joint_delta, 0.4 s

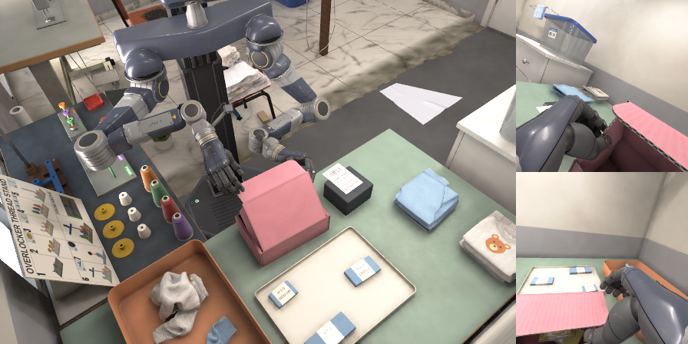R joints 40 88 -83 122 34 -80 110, 510 -63 224, 40 40 -82, 90 -33 28, 70, tips 15 4 125, 21 89 125, 4 89 125, -12 90 122, -27 92 108. L joints 43 37 -102 108 -50 -94 148, 531 143 125, 94 -14 -32, -24 -93 -29, 0, tips 16 -38 124, 20 -54 126, 4 -49 124, -12 -50 121, -27 -49 109. Torso joints 491. Base. Camera 1212 -219 1077, -63 19 -76, 38 92 -8

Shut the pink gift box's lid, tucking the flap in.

R380591521381651489354501t500499500i500500500m500500500r500500500 L503499496499499502502500t500487496i500514494m501501500r500500500l500500500 T501 B500500500
